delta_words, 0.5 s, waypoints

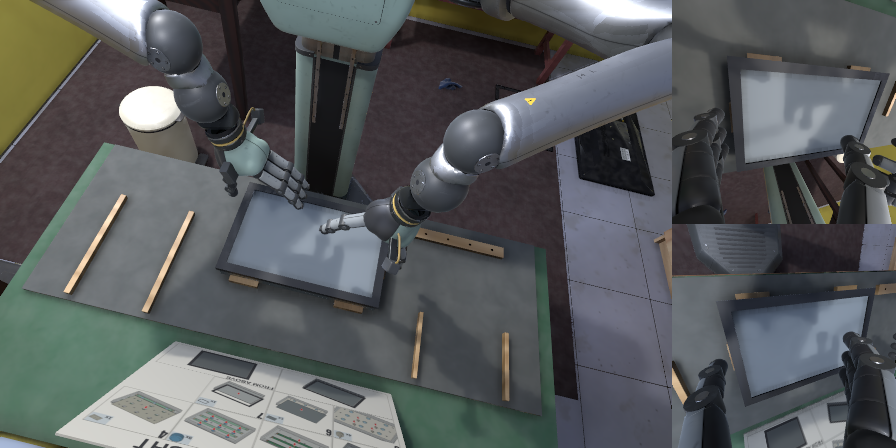R -71 627 398, 33 94 -8, 92 -34 -20, 126, tips 0 -76 145, 23 74 147, 0 75 147, -23 73 146. L 119 631 300, -28 96 6, -94 -29 20, 126, tips 0 76 144, 23 -74 146, 0 -75 147, -23 -74 147. Base. Camera 1608, 9 88 47, 99 -11 0

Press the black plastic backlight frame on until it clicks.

R left 31 up 41 away 29 tipaway 0t500500500i500500500m500500500r500501501 L right 39 up 40 away 13 tipaway 0t500500501i500500500m500501501r500500501 B500500500
